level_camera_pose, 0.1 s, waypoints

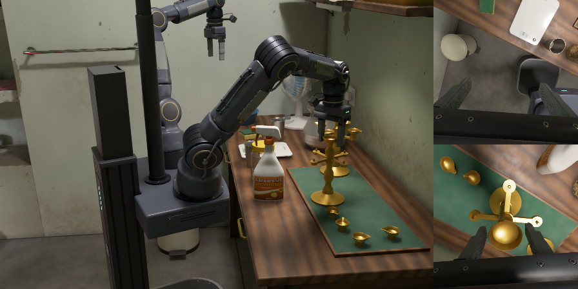R 353 501 1398, 0 100 0, -63 0 77, 62. L -13 297 1934, 0 100 0, 39 0 -92, 110. Base. Camera 727, -1 34 94, 100 3 0
R588625599500600500437500577062 L497574733500600500539500408110 B500500500

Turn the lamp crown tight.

R588625599500600500438500578022 L497574734
